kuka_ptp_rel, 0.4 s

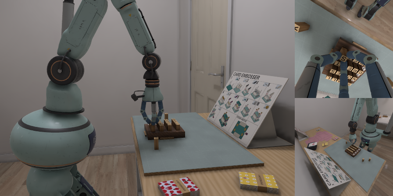R joints 9 15 134 6 24 -102, 320 -48 87, -1 2 -100, 3 100 2, 15, tips 0 -15 146, 14 8 146, -14 8 147. Torso joints 269. Base. Camera 189 -1007 364, 11 98 -18, 99 -12 -3

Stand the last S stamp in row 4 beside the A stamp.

PTP_REL {A1 -0.02, A2 1.54, A3 0.06, A4 0.40, A5 -1.60, A6 -0.42}
GRIP(0.9)
